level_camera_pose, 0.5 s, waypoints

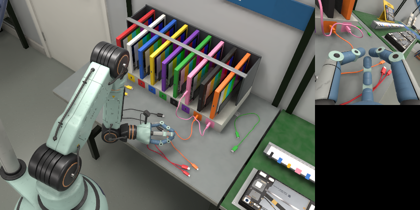R 51 1111 714, 98 18 5, 4 6 -100, 9, tips 0 -14 145, 10 6 145, -11 6 145. Base. Camera 1205, -1 79 62, 100 1 0
R513778429598518505504506400009t500500500i500500500m500500500 B500500500

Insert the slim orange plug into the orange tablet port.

R516778419594521472466545418013t500499501i502501501m498501502
